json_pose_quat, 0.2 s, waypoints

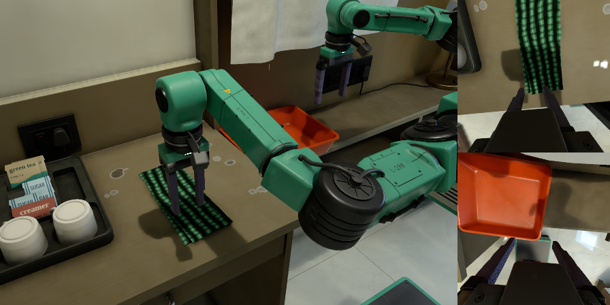R 475 27 181, 0 0 -100, 0 -100 0, 80. L 313 545 148, 1 0 -100, -2 -100 0, 39. Camera -213 770 644, 71 -43 -56, -52 -85 0
{"right": {"position": [0.475, 0.027, 0.181], "rotation": [0.001, 1.000, 0.000, -0.001], "gripper": 0.080}, "left": {"position": [0.313, 0.545, 0.148], "rotation": [0.002, -1.000, 0.010, -0.004], "gripper": 0.039}}

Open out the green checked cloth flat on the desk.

{"right": {"position": [0.475, 0.027, 0.180], "rotation": [0.000, 1.000, 0.000, -0.001]}, "left": {"position": [0.309, 0.545, 0.147], "rotation": [-0.002, -1.000, -0.002, 0.000]}}
